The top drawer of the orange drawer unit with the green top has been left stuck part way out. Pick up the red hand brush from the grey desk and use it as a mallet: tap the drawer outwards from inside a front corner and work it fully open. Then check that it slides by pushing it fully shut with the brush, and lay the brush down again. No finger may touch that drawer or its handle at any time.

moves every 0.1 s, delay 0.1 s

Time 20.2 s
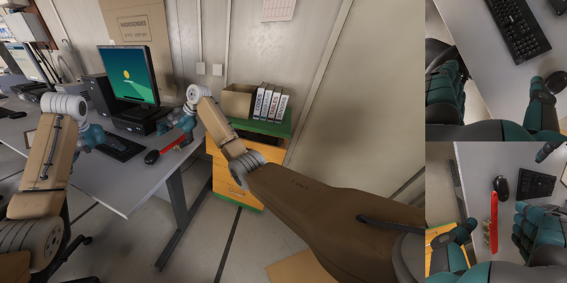C534 R450598401448583519426445539082t500443681i543551683m514551683r486551683l457551683e527580328 L375596368467589533579506561156t500597680i543407683m514407683r486407683l457407683e404585278 E480533

R488521504499500497500t500505500i500496500m500496500r500496500l500496500
R490518503t500502500i500499500m500499500r500499500l500499500
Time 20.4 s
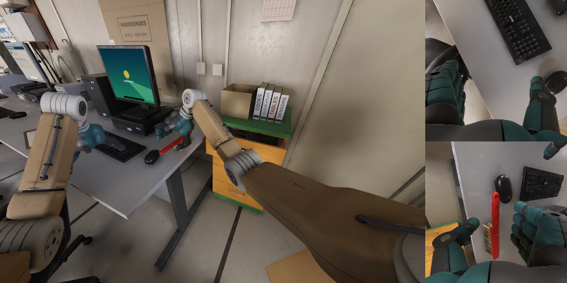C534 R447603402451585518424448540076t500447681i543549683m514549683r486549683l457549683e524579327 L375596368467589533579506561156t500597680i543407683m514407683r486407683l457407683e404585278 E480533

R492516503500501499500t500511499i500496500m500496500r500496500l500496500
R493513502t500502500i500499500m500499500r500499500l500499500
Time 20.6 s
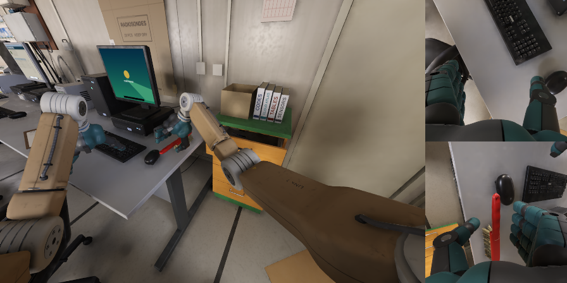C534 R445607403452586518424449540074t500448681i543548684m514548684r486548684l457548684e521578326 L375596368467589533579506561156t500597680i543407683m514407683r486407683l457407683e404585278 E480533

R493512501t500510499i500495500m500495500r500495500l500495500
R495511501t500498500i500499500m500499500r500499500l500499500
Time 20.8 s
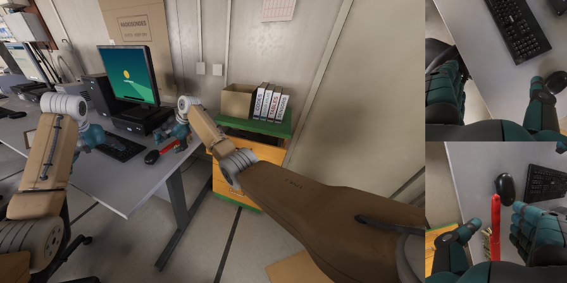C534 R443610404452586518424449540069t500452680i543546684m514546684r486546684l457546684e520577326 L375596368467589533579506561156t500597680i543407683m514407683r486407683l457407683e404585278 E480533

R496509501t500498500i500501500m500501500r500501500l500501500
R498504500i500502500m500502500r500502500l500502500
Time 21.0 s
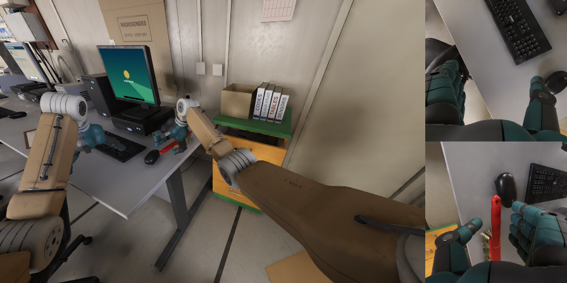C534 R441613405452586518424449540065t500454680i543545684m514545684r486545684l457545684e519577326 L375596368467589533579506561156t500597680i543407683m514407683r486407683l457407683e404585278 E480533

R501500498i500501500m500501500r500501500l500501500
hold
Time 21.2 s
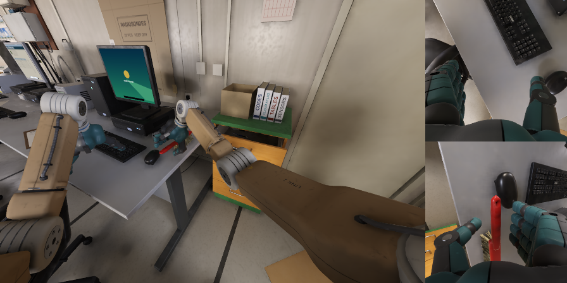C534 R441614405452586518424449540069t500452680i543546684m514546684r486546684l457546684e518576325 L375596368467589533579506561156t500597680i543407683m514407683r486407683l457407683e404585278 E480533

hold
Rt500503500i500497500m500497500r500497500l500497500
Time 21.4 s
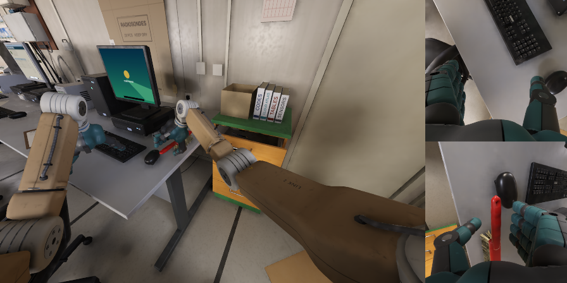C534 R441614405452586518424449540069t500451680i543546684m514546684r486546684l457546684e518577325 L375596368467589533579506561156t500597680i543407683m514407683r486407683l457407683e404585278 E480533

R501499498t500505500i500495500m500495500r500495500l500495500
Ri500495500m500495500r500495500l500495500
Rt500505500i500495500m500495500r500495500l500495500
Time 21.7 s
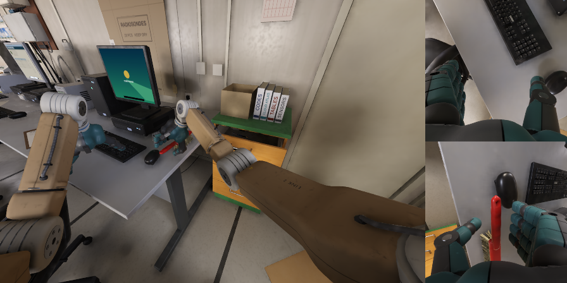C534 R441614405452586518424449540066t500452680i543544684m514544684r486544684l457544684e518577325 L375596368467589533579506561156t500597680i543407683m514407683r486407683l457407683e404585278 E480533

Rt500505500i500495500m500495500r500495500l500495500
Rt500505500i500495500m500495500r500495500l500495500
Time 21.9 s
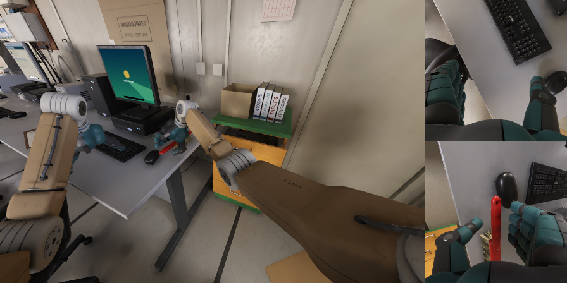C534 R441614405452586518424449540061t500455680i543541684m514541684r486541684l457541684e518577325 L375596368467589533579506561156t500597680i543407683m514407683r486407683l457407683e404585278 E480533

Rt500505500i500495500m500495500r500495500l500495500
Rt500505500i500495500m500495500r500495500l500495500
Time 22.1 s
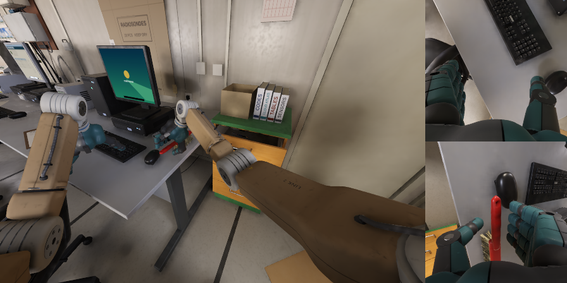C534 R441614405452586518424449540056t500457680i543539684m514539684r486539684l457539684e518577325 L375596368467589533579506561156t500597680i543407683m514407683r486407683l457407683e404585278 E480533

Rt500505500i500495500m500495500r500495500l500495500
R502498498t500505500i500495500m500495500r500495500l500495500
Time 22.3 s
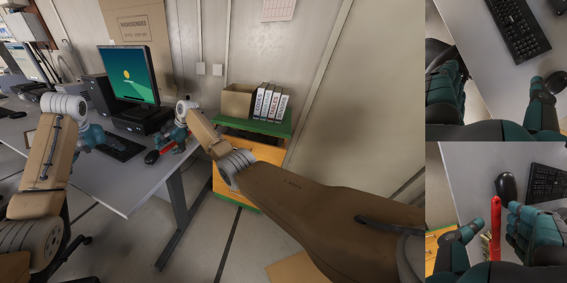C534 R441614405452586518424449540051t500459680i543536684m514536684r486536684l457536684e518577325 L375596368467589533579506561156t500597680i543407683m514407683r486407683l457407683e404585278 E480533

Rt500505500i500495500m500495500r500495500l500495500
Rt500505500i500495500m500495500r500495500l500495500
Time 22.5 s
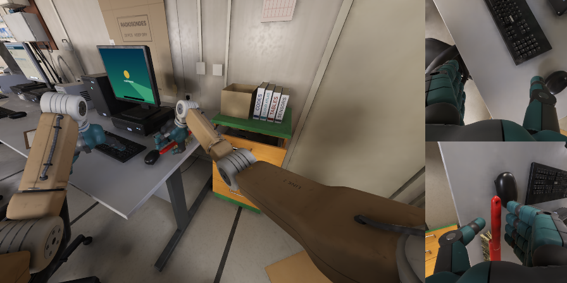C534 R441614405452586518424449540045t500462680i543533684m514533684r486533684l457533684e518577325 L375596368467589533579506561156t500597680i543407683m514407683r486407683l457407683e404585278 E480533

Rt500505500i500495500m500495500r500495500l500495500
Rt500505500i500495500m500495500r500495500l500495500
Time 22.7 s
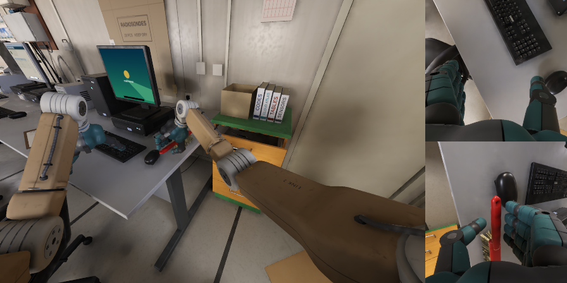C534 R441614405452586518424449540040t500464680i543530684m514530684r486530684l457530684e518577325 L375596368467589533579506561156t500597680i543407683m514407683r486407683l457407683e404585278 E480533

Rt500505500i500495500m500495500r500495500l500495500
Rt500505500i500495500m500495500r500495500l500495500
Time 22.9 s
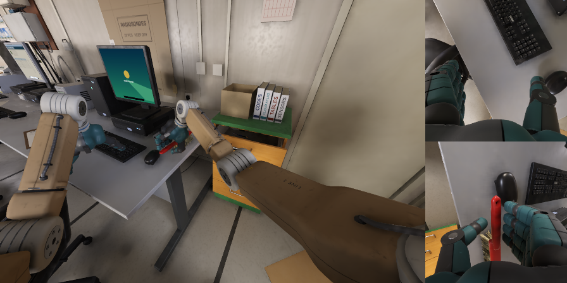C534 R441614405452586518424449540035t500467680i543527684m514527684r486527684l457527684e518577325 L375596368467589533579506561156t500597680i543407683m514407683r486407683l457407683e404585278 E480533

Rt500505500i500495500m500495500r500495500l500495500
Rt500505500i500495500m500495500r500495500l500495500
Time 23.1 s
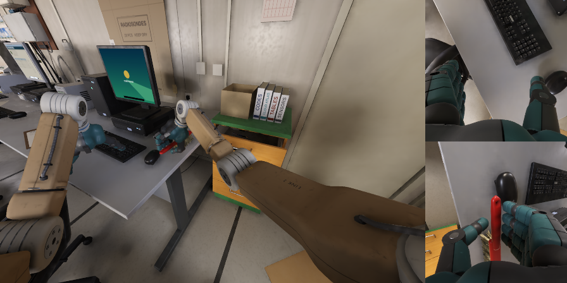C534 R441614405452586518424449540029t500469680i543524684m514524684r486524684l457524684e518577325 L375596368467589533579506561156t500597680i543407683m514407683r486407683l457407683e404585278 E480533

Rt500505500i500495500m500495500r500495500l500499500
Rt500499500i500495500m500495500r500495500l500501500
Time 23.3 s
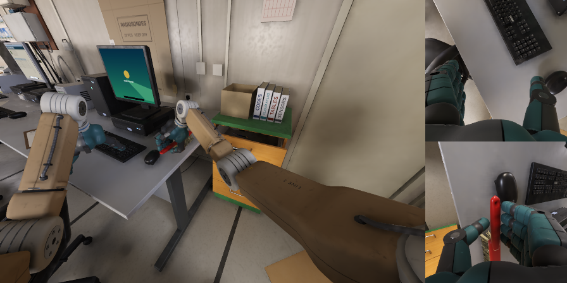C534 R441614405452586518424449540025t500471680i543522684m514522684r486522684l457522684e518577325 L375596368467589533579506561156t500597680i543407683m514407683r486407683l457407683e404585278 E480533

Rt500499500i500499500m500498500r500495500
Rm500500499r500494500
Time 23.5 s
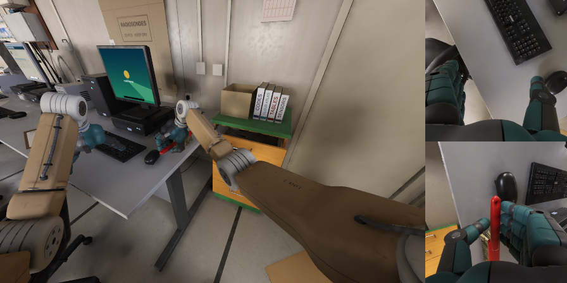C534 R441614405452586518424449540023t500471681i543520684m514520684r486520684l457520684e518577325 L375596368467589533579506561156t500597680i543407683m514407683r486407683l457407683e404585278 E480533

hold
hold
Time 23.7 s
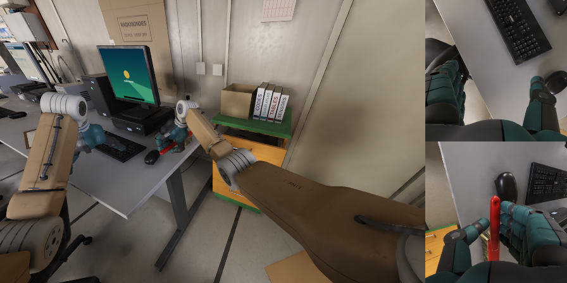C534 R441614405452586518424449540023t500470681i543519684m514519684r486519684l457519684e518577325 L375596368467589533579506561156t500597680i543407683m514407683r486407683l457407683e404585278 E480533

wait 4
Rt500510497i500496499m500496499r500496499l500496499
Rt500520493i500492497m500492497r500491497l500492497
R502497498t500527489i500488496m500488496r500488496l500488496
